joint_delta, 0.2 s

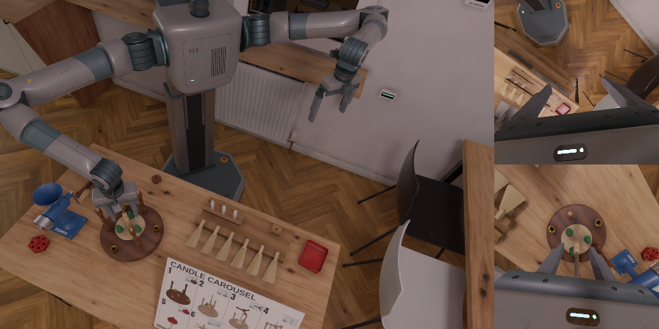R joints 106 73 -124 116 -94 71 52, 477 -453 152, -1 0 -100, -17 -99 1, 62. L joints 116 58 -96 117 109 -98 59, 500 317 405, 0 0 -100, 0 100 0, 128. Torso joints 786. Base. Camera 1081 -379 1185, -50 33 -80, 44 89 10

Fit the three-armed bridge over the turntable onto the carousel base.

R513504507504510517498500 B500500500
